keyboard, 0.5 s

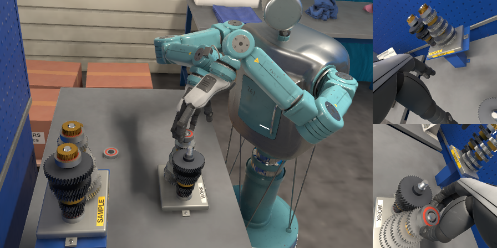R 66 676 940, 1 100 0, -54 0 -84, 42, tips 15 19 124, 22 76 125, 4 76 125. L 72 552 795, 0 100 0, 68 0 74, 96, tips 15 12 123, 21 -102 125, 4 -106 125. Base. Camera 879, 5 57 82, 100 -10 0

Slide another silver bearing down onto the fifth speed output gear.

R> r23 j1 x10 thumb 0 5 -1 index 0 -2 0 middle 0 -1 0
